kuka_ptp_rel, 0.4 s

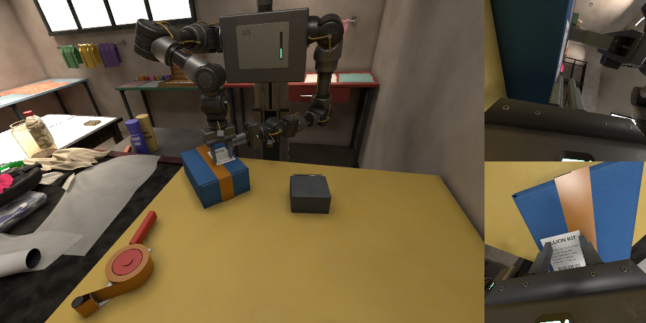R joints 98 10 -119 99 -62 4 -41, 494 -99 923, -1 0 -100, 64 -77 0, 52. L joints -12 3 -36 114 -15 -17 89, 386 -94 926, 63 -77 -7, 5 -6 100, 10. Torso joints 795. Base. Camera 1167 187 1366, -80 -25 -54, -25 97 -8

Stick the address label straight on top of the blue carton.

R: PTP_REL {A1 0.46, A2 3.11, A3 0.15, A4 6.44, A5 -0.32, A6 -2.62, A7 2.62}
R: GRIP(6.3)
L: PTP_REL {A1 0.09, A2 0.03, A3 0.06, A4 -0.11, A5 -0.06, A6 0.06, A7 0.14}
